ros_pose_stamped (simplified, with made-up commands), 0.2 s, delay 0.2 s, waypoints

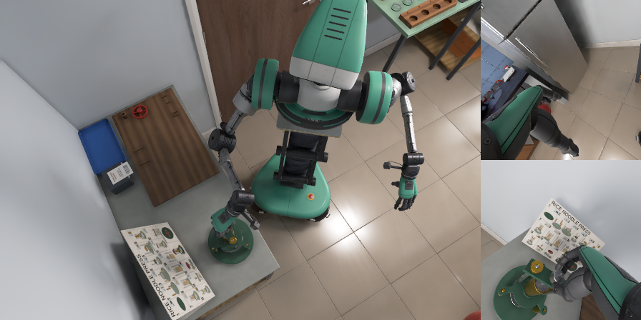R 541 -274 293, 1 -1 -100, 71 -70 1, 22, tips 14 29 124, 24 65 125, 6 65 125, -10 41 57, -22 41 52. L 226 442 120, -1 -1 -100, -98 -18 2, 96, tips 15 12 123, 21 -101 126, 4 -106 126, -13 -107 122, -28 -104 102. Base. Camera 767 -99 1609, -37 -12 -92, -19 98 -5
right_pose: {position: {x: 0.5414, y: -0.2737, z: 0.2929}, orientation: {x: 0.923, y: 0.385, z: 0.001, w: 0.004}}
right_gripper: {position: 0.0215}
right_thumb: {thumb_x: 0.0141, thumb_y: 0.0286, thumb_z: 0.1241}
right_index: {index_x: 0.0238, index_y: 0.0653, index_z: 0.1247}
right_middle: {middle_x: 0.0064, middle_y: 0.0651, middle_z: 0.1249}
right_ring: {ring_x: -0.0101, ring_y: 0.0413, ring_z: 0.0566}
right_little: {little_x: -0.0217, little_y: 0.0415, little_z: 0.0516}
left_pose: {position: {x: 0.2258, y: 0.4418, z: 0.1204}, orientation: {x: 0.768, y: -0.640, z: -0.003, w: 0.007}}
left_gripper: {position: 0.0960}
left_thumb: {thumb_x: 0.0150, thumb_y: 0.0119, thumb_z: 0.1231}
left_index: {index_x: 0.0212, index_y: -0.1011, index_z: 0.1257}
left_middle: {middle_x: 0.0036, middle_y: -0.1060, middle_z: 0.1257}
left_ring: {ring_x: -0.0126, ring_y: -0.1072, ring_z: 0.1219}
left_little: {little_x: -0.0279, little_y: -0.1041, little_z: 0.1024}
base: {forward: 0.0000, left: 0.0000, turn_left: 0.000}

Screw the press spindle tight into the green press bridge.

right_pose: {position: {x: 0.5414, y: -0.2737, z: 0.2949}, orientation: {x: 0.777, y: 0.630, z: -0.003, w: 0.001}}
right_gripper: {position: 0.0274}
right_thumb: {thumb_x: 0.0156, thumb_y: 0.0256, thumb_z: 0.1244}
right_index: {index_x: 0.0236, index_y: 0.0685, index_z: 0.1255}
right_middle: {middle_x: 0.0064, middle_y: 0.0688, middle_z: 0.1250}
right_ring: {ring_x: -0.0091, ring_y: 0.0402, ring_z: 0.0567}
right_little: {little_x: -0.0210, little_y: 0.0407, little_z: 0.0521}
left_pose: {position: {x: 0.2262, y: 0.4405, z: 0.1211}, orientation: {x: 0.768, y: -0.640, z: -0.001, w: 0.006}}
left_thumb: {thumb_x: 0.0150, thumb_y: 0.0120, thumb_z: 0.1235}
left_index: {index_x: 0.0213, index_y: -0.1049, index_z: 0.1247}
left_middle: {middle_x: 0.0037, middle_y: -0.1062, middle_z: 0.1257}
left_little: {little_x: -0.0278, little_y: -0.1044, little_z: 0.1025}
base: {forward: -0.0001, left: 0.0000, turn_left: 0.000}
